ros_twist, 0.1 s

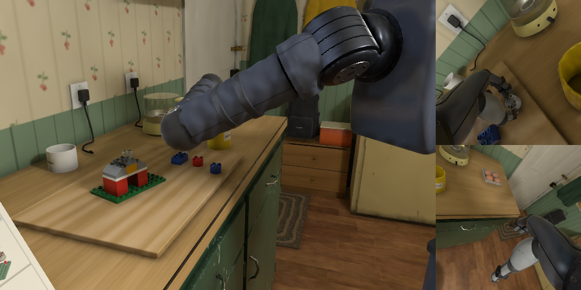R 464 -209 252, 0 0 -100, 100 0 0, 96, tips 15 -12 123, 21 106 124, 4 106 125, -13 107 122, -28 104 102. L 617 269 39, 0 0 -100, -86 -52 0, 28, tips 15 -23 124, 24 -66 126, 6 -67 125, -10 -40 66, -21 -39 59. Base. Camera -374 703 390, 83 -46 -31, -49 -87 0

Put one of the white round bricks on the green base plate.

right_twist: {linear: {x: 0.000, y: 0.000, z: 0.000}, angular: {x: 0.00, y: 0.00, z: 0.00}}
right_gripper: {position: 0.096}
right_thumb: {thumb_x: 0.000, thumb_y: 0.000, thumb_z: 0.000}
right_index: {index_x: 0.000, index_y: 0.000, index_z: 0.000}
right_middle: {middle_x: 0.000, middle_y: 0.000, middle_z: 0.000}
right_ring: {ring_x: 0.000, ring_y: 0.000, ring_z: 0.000}
right_little: {little_x: 0.000, little_y: 0.000, little_z: 0.000}
left_twist: {linear: {x: -0.007, y: 0.021, z: 0.071}, angular: {x: 0.00, y: 0.00, z: 0.00}}
left_gripper: {position: 0.027}
left_thumb: {thumb_x: 0.000, thumb_y: 0.000, thumb_z: 0.000}
left_index: {index_x: 0.000, index_y: 0.000, index_z: 0.000}
left_middle: {middle_x: 0.000, middle_y: 0.012, middle_z: 0.000}
left_ring: {ring_x: 0.000, ring_y: 0.000, ring_z: 0.000}
left_little: {little_x: 0.000, little_y: 0.000, little_z: 0.000}
cmd_vel: {linear: {x: 0.000, y: 0.000}, angular: {z: 0.00}}
